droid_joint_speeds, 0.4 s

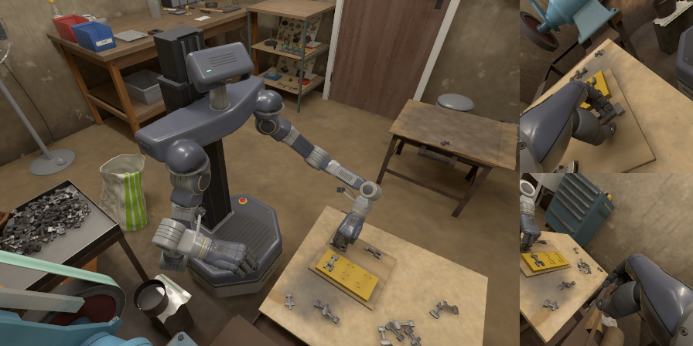R joints 79 35 -27 126 80 -97 -21, 387 -301 712, 41 21 -88, 79 40 47, 10, tips 15 29 124, 15 65 126, 7 44 74, -10 40 66, -21 40 59. L joints 32 49 -57 64 83 -84 -74, 511 101 470, -5 -13 -99, 2 99 -13, 19, tips 15 -32 123, 23 -70 127, 5 -63 128, -10 -40 59, -21 -37 54. Torso joints 205. Base. Camera 659 -587 1424, -46 58 -67, 80 61 -2

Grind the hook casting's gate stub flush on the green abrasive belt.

[0.00, 0.00, 0.00, 0.00, 0.00, 0.00, 0.00, 0.89, 0.000, 0.000, 0.000, 0.000, 0.000, 0.000, 0.000, 0.000, 0.000, 0.000, 0.000, 0.000, 0.000, 0.000, 0.000, 0.00, 0.00, 0.00, 0.00, 0.00, 0.00, 0.00, 0.70, -0.004, 0.006, 0.004, 0.004, -0.013, 0.000, 0.000, 0.000, 0.000, 0.000, 0.000, 0.000, 0.000, 0.000, 0.000, 0.000, 0.000, 0.000, 0.000]
